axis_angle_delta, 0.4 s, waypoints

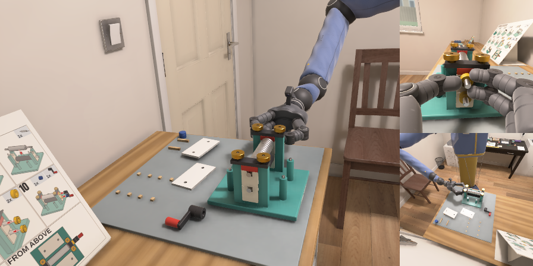R 658 -119 96, 47 88 -6, 88 -48 0, 9, tips 0 -18 159, 15 14 160, -15 12 160. Camera 778 612 429, 7 -92 -38, -100 -4 -8

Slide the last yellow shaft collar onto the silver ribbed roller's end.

position: 0.0 0.0 0.0; rotation: 0.55 0.10 -0.83 0.7; gripper: 1.3; thumb: 0.0 -0.3 0.0; index: 0.0 0.3 0.0; middle: 0.0 0.2 0.0
